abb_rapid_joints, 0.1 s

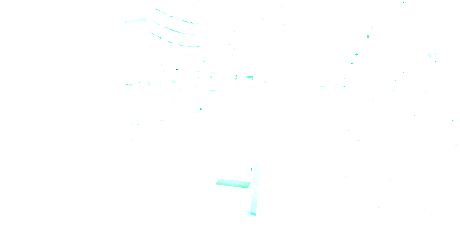R joints 112 27 -90 96 -69 98 -109, 431 -89 179, 0 0 -100, 0 -100 0, 128. L joints 128 70 -112 123 108 -95 32, 353 304 127, 0 0 -100, -33 -94 1, 28. Torso joints 298. Base. Camera -231 837 403, 73 -58 -36, -62 -79 1
T_ROB_R: MoveAbsJ [112.0,26.6,-89.9,95.7,-69.2,97.8,-109.5], vmax, fine, tool0;
T_ROB_R: g_MoveTo 128.0;
T_ROB_L: MoveAbsJ [128.0,69.9,-111.8,122.8,108.4,-95.1,32.2], vmax, fine, tool0;
T_ROB_L: g_MoveTo 28.2;
Set_torso [297.9];
Set_base [0.0,0.0,0.0];

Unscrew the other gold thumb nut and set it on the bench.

T_ROB_R: MoveAbsJ [112.0,26.7,-89.9,95.8,-69.2,97.8,-109.4], vmax, fine, tool0;
T_ROB_L: MoveAbsJ [125.9,70.3,-109.6,123.0,107.9,-95.6,3.5], vmax, fine, tool0;
Set_torso [298.8];
Set_base [-0.1,0.0,0.0];
